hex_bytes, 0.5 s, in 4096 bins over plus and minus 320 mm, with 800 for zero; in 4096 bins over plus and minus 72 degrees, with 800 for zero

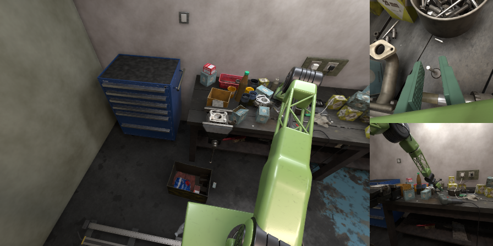R 825 935 990, 59 73 35, 51 0 -86, 26. Base. Camera 995, 0 76 65, 100 0 0

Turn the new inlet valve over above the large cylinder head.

800800800800800800FFF800800800
